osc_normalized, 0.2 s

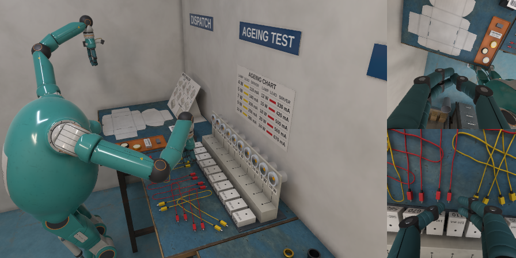R 522 -247 86, 5 2 -100, 6 100 2, 24, tips 0 -21 145, 12 20 146, -12 20 146. L 330 511 467, 0 0 -100, 0 -100 0, 0, tips 0 6 145, 12 -3 146, -12 -3 146. Base. Camera -40 -1202 824, 47 76 -45, 84 -54 -3

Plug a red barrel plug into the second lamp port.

[0.000, -0.029, -0.014, -0.017, 0.001, 0.001, 0.62, 0.000, 0.000, 0.000, 0.000, 0.000, 0.000, 0.000, 0.000, 0.000, 0.000, 0.000, 0.000, 0.000, 0.000, 0.000, 0.99, 0.000, 0.000, 0.000, 0.000, 0.000, 0.000, 0.000, 0.000, 0.000, 0.000, 0.000, 0.000]
